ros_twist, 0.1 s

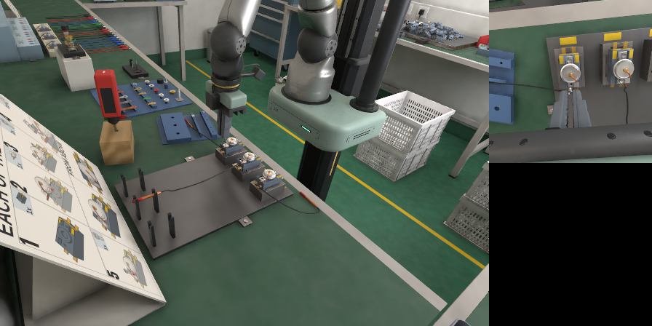R 402 70 97, 0 -1 -100, 0 100 -1, 6. Base. Camera 772 632 503, -50 -63 -60, -82 57 8

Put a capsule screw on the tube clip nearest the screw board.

twist: {linear: {x: -0.009, y: 0.011, z: -0.017}, angular: {x: 0.00, y: 0.00, z: 0.00}}
gripper: {position: 0.003}
cmd_vel: {linear: {x: 0.000, y: 0.000}, angular: {z: 0.00}}
